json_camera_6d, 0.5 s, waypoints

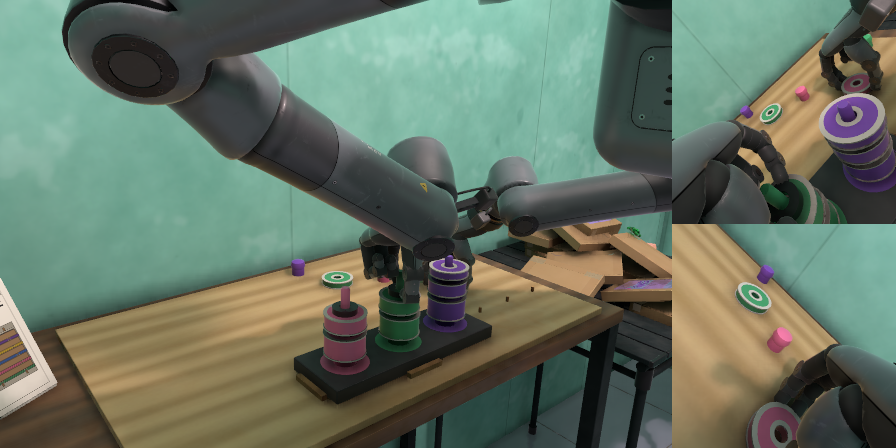R 195 101 1052, 0 95 31, -72 -22 66, 52, tips 17 10 124, 26 79 125, 6 78 125, -13 40 66. L 87 97 813, 7 94 33, 34 29 -90, 16, tips 17 -24 108, 26 -68 109, 6 -45 64, -14 -43 57. Camera 447, 0 -95 -31
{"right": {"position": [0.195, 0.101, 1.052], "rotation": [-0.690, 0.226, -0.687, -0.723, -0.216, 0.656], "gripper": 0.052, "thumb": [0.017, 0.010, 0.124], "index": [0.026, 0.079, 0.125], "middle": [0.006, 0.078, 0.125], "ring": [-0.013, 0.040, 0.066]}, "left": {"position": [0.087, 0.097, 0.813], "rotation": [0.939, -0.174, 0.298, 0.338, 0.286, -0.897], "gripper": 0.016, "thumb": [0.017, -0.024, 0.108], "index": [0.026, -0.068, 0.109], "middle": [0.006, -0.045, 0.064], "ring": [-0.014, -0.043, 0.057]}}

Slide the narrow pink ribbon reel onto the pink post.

{"right": {"position": [0.195, 0.102, 1.052], "rotation": [-0.690, 0.226, -0.687, -0.723, -0.216, 0.656], "gripper": 0.035, "thumb": [0.018, 0.023, 0.123], "index": [0.026, 0.072, 0.124], "middle": [0.006, 0.071, 0.124], "ring": [-0.013, 0.040, 0.063]}, "left": {"position": [0.087, 0.096, 0.814], "rotation": [0.939, -0.174, 0.298, 0.338, 0.287, -0.896], "gripper": 0.027, "thumb": [0.017, -0.016, 0.108], "index": [0.026, -0.075, 0.109], "middle": [0.006, -0.044, 0.067], "ring": [-0.013, -0.041, 0.060]}}
